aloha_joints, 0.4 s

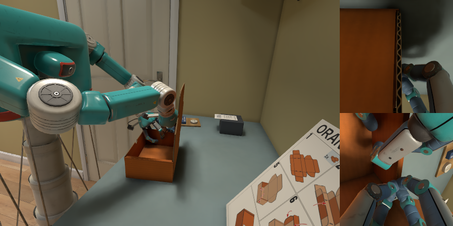R joints 60 2 -50 57 65 -60 1, 503 132 86, 9 59 -81, 62 60 51, 0, tips 0 -3 123, 9 0 124, 0 6 124, -7 0 125. L joints 39 35 -64 113 14 -85 35, 448 141 40, 59 1 -81, -60 68 -43, 17, tips 0 12 120, 21 0 121, 0 -18 121, -14 0 120. Torso joints 496. Base. Camera 605 -529 373, -16 94 -30, 98 18 2
[0.678, 0.606, -1.125, 1.967, 0.243, -1.484, 0.603, 0.14, 0.000, 0.012, 0.120, 0.021, 0.000, 0.121, 0.000, -0.018, 0.121, -0.014, 0.000, 0.120, 1.053, 0.027, -0.878, 0.992, 1.133, -1.053, 0.009, 0.00, 0.000, -0.003, 0.123, 0.009, 0.000, 0.124, 0.000, 0.006, 0.124, -0.007, 0.000, 0.125, 0.496, 0.000, 0.000, 0.000]

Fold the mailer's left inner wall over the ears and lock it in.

[0.681, 0.606, -1.127, 1.973, 0.236, -1.492, 0.602, 0.18, 0.000, 0.015, 0.120, 0.024, 0.000, 0.121, 0.000, -0.020, 0.120, -0.016, 0.000, 0.119, 1.047, 0.009, -0.890, 0.941, 1.130, -1.041, -0.015, 0.00, 0.000, 0.010, 0.115, -0.013, 0.000, 0.110, 0.000, -0.016, 0.110, 0.016, 0.000, 0.109, 0.495, 0.000, 0.000, 0.000]
